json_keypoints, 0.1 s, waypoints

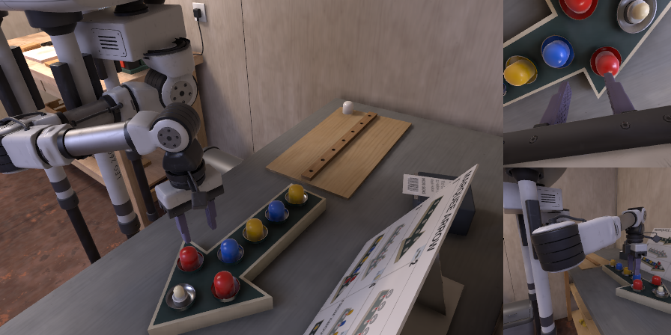R 473 -263 111, 1 0 -100, -46 -89 0, 47. Base. Camera 831 -654 597, -42 72 -56, 89 46 -7
{"arm": {"points": [471.7, -263.0, 231.4, 487.7, -233.5, 111.5, 457.4, -292.9, 111.4]}, "base": [0.0, 0.0, 0.000]}

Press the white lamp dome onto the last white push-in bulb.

{"arm": {"points": [500.1, -166.5, 237.4, 514.7, -136.5, 117.3, 484.6, -196.1, 117.4]}, "base": [0.7, 0.3, 0.001]}
